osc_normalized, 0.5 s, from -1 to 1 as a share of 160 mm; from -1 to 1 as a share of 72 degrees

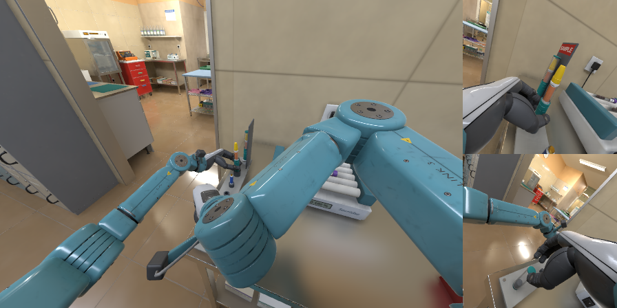R 387 16 110, 17 14 -98, 98 7 18, 33, tips 15 23 124, 24 70 125, 6 71 126. L 617 -119 59, -29 -86 -42, -95 31 0, 10, tips 15 -34 123, 21 -57 124, 4 -61 125. Base. Head -10 36. Camera 173 -16 450, 79 -14 -59, -17 -99 0

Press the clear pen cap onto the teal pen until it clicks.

[0.007, 0.001, -0.237, -0.102, 0.122, -0.001, 0.32, 0.000, 0.000, 0.000, 0.000, 0.000, 0.000, 0.000, 0.000, 0.000, 0.000, 0.000, 0.000, 0.000, 0.000, 0.000, 1.00, 0.000, 0.000, 0.000, 0.000, 0.000, 0.000, 0.000, 0.000, 0.000, 0.000, 0.000, 0.000, 0.000, 0.000]
